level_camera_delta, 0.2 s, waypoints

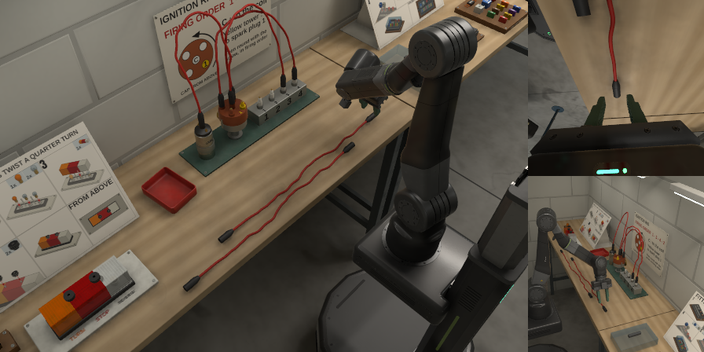R 306 1056 1155, 26 93 27, -71 0 70, 38. Base. Camera 1118, -2 77 64, 100 3 0

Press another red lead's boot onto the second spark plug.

R499501500500500500500 B500500500
